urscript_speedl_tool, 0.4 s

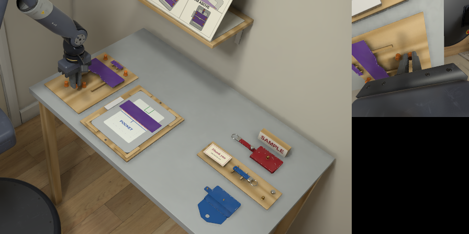R -215 1161 1215, 0 100 0, -67 0 -74, 11. Base. Camera 1212, 9 73 68, 99 -13 0

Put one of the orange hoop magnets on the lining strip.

speedl(in_tool([0.208, -0.122, -0.034, 0.00, 0.00, 0.00]), a=5)
rq_move(255)
set_base([0.000, 0.000, 0.000])
